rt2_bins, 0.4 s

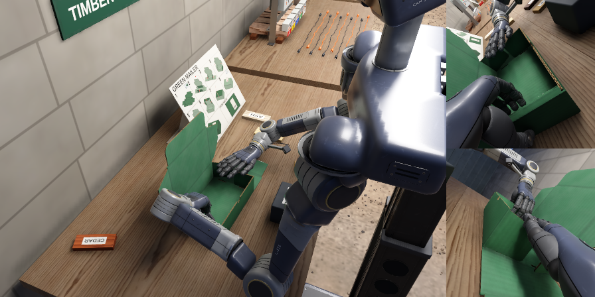R 399 -138 855, 12 60 -79, 26 75 61, 27, tips 49 105 74, 26 141 100, 4 154 102, -17 145 97, -40 122 86. L 426 100 888, 0 -9 -100, 1 100 -9, 39, tips 15 -19 124, 21 -72 125, 4 -74 125, -13 -72 121, -28 -73 109. Base. Camera 50 733 1767, 33 -70 -63, -91 -42 -1

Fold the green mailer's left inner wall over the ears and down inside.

0 128 128 128 128 128 128 175 126 129 128 128 128 128 128 128 128 128 128 128 128 128 128 128 131 118 135 128 128 223 128 122 127 127 133 127 128 132 128 128 129 128 128 131 128 128 128 128
